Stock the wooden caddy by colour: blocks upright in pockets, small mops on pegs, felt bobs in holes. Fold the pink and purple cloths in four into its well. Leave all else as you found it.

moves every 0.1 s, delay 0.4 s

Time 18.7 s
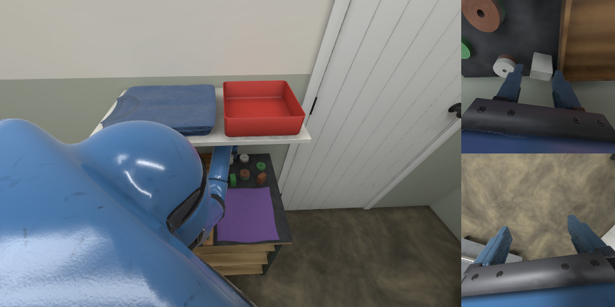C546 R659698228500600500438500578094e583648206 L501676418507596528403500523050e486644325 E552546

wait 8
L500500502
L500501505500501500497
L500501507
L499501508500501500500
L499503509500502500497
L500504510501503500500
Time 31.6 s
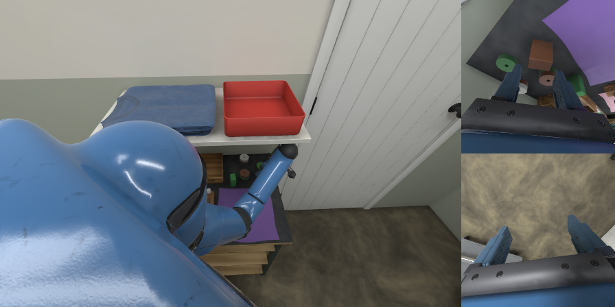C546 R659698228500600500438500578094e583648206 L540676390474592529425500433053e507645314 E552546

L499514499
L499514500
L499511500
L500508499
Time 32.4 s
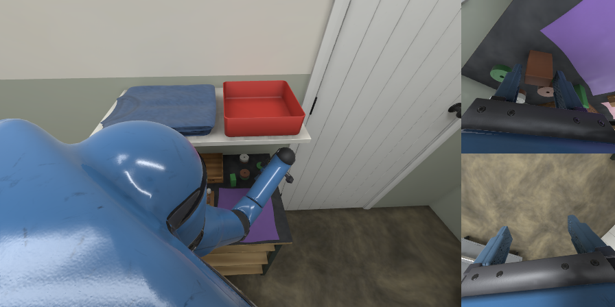C546 R659698228500600500438500578094e583648206 L540684390474592529425500433053e505646312 E552546

L500499500500500500492
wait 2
L500500500500501500492
hold
L500500500500500500492
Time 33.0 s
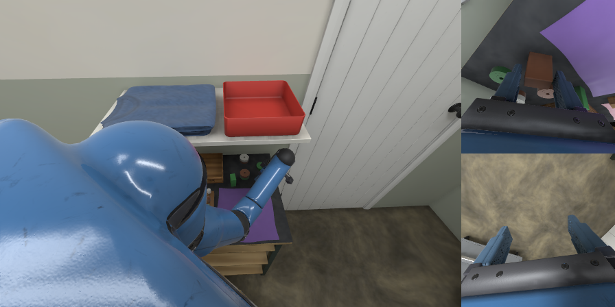C546 R659698228500600500438500578094e583648206 L540685390474592529425500433053e505646312 E552546

hold
hold
hold
hold
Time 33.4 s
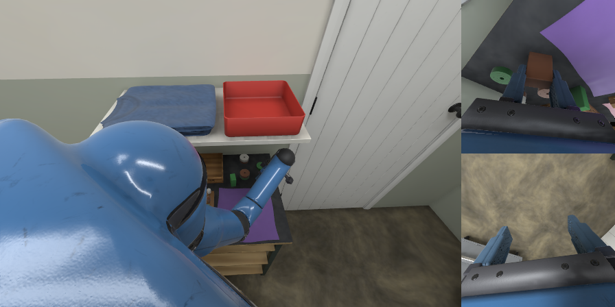C546 R659698229500600500438500578094e583648206 L540685390474592529425500434040e505646312 E552546

L500494500
L500488500500501500500
L500481500500503500500
L499476500500504500500
L495470501500505500500
L490469503500506500500
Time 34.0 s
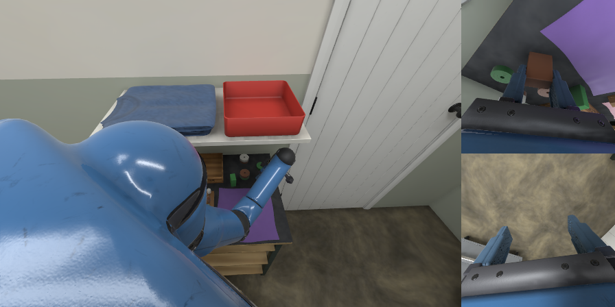C546 R659698228500600500438500578094e583648206 L540683390474592529425500434040e505646312 E552546

L477479508500508500500
L465490512500510500500
L459496514500511501500
L459497514501511501500
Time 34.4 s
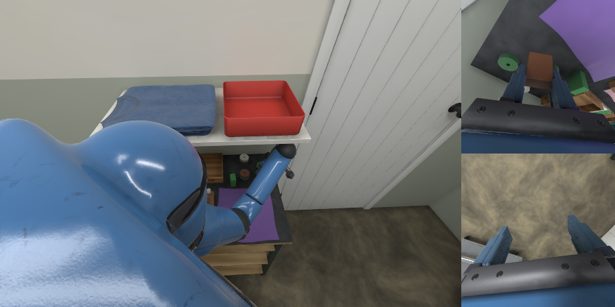C546 R659698228500600500438500578094e583648206 L539672390477592531420500440040e505646313 E552546

L459498513500511500500
L459497513500511500500
L458498514500511500500
L458498514501510500500
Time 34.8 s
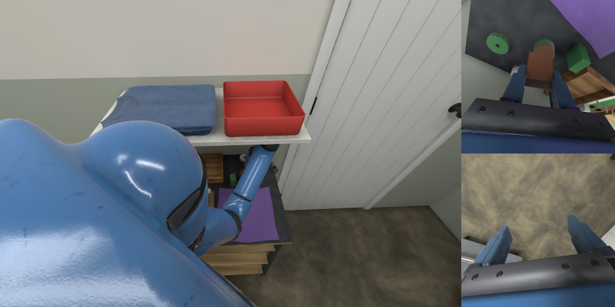C546 R659698228500600500438500578094e583648206 L524668395482592534412500453040e499648313 E552546

L459498513501509501500
L459498513500508501500
L458498514500506500500
L458499514500505500500
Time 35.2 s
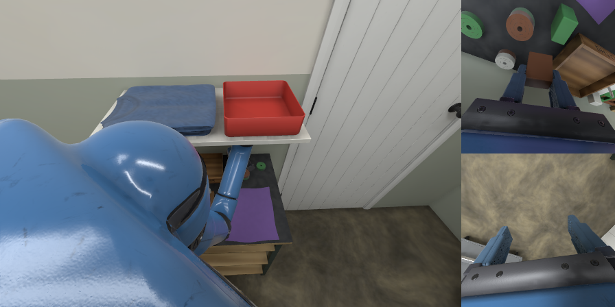C546 R659698229500600500438500578094e583648206 L505667401488592537405501468040e491650312 E552546

L459499514500504500500
L459499514500504500500
L458499513500504501500
L458499513501505501500
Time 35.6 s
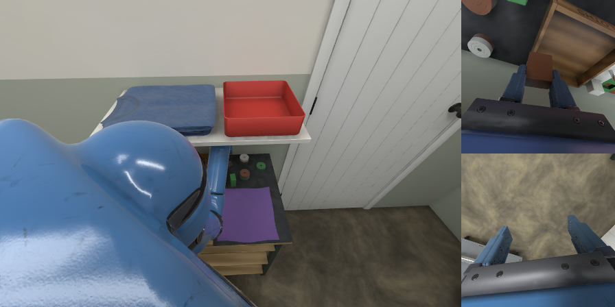C546 R659698228500600500438500578094e583648206 L487667407492592538402501479040e484649314 E552546

L458498514501505500500
L458499513500504500500
L459499513500504500500
L458499511500504500500
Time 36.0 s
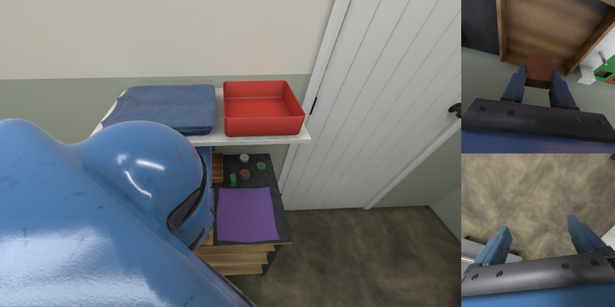C546 R659698228500600500438500578094e583648206 L469667413495592538401500486040e477648319 E552546

L457499508500503501500
L457499505
L456499502
L456500500
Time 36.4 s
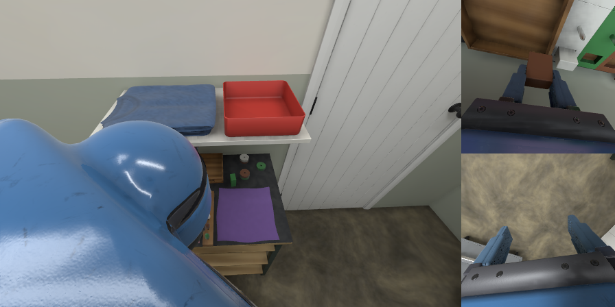C546 R659698228500600500438500578094e583648206 L448667420498592539400501494040e467643326 E552546

L457503499
L459508498
L463515498
L469520498
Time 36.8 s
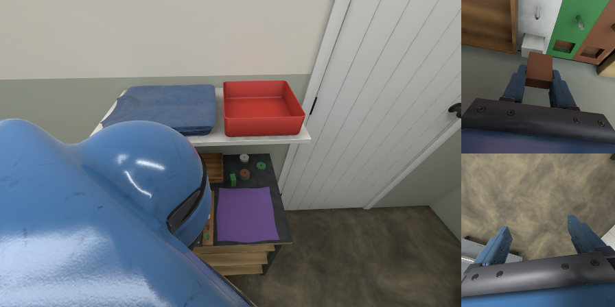C546 R659698228500600500438500578094e583648206 L431667421498592539400500495040e461640328 E552546

L474518499
L479514499
L483509499
L487505499
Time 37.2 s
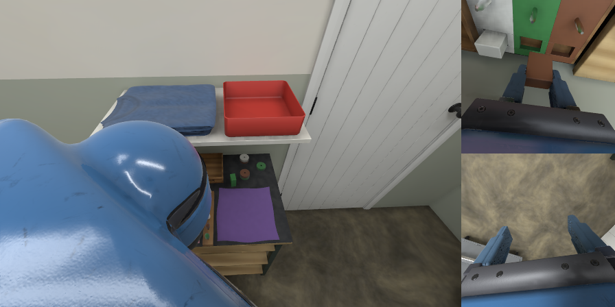C546 R659698228500600500438500578094e583648206 L414672421498592539400500495040e453637330 E552546

L493501499
hold
hold
hold
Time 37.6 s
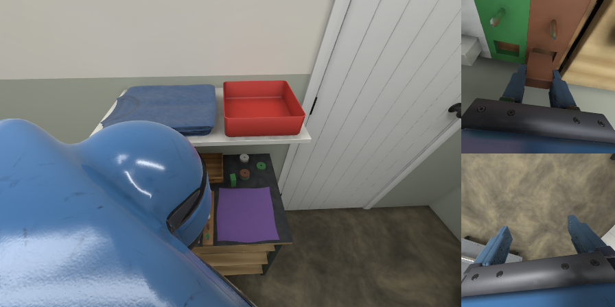C546 R659698228500600500438500578094e583648206 L405678420498592539400500495040e448635330 E552546

L501501500
L501501500500501499500
L500501500
L500501500
L500502500
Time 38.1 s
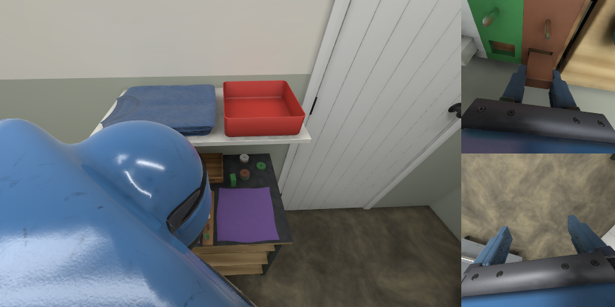C546 R659698228500600500438500578094e583648206 L404678420498592539400500495040e447634330 E552546

L500503500
L500504500
L500505500
L500506500
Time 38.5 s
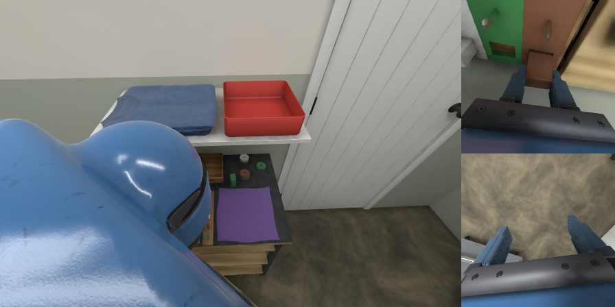C546 R659698228500600500438500578094e583648206 L404679420499592539400501496040e447634330 E552546

L500506500
L500504499
L500503499
hold
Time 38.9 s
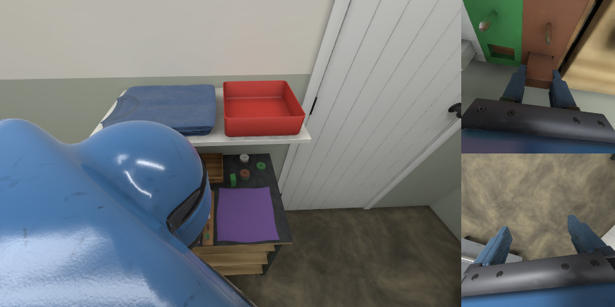C546 R659698228500600500438500578094e583648206 L404681420499592539400501496040e447634330 E552546

hold
L500501500500500500514
L500501500500500500510
hold
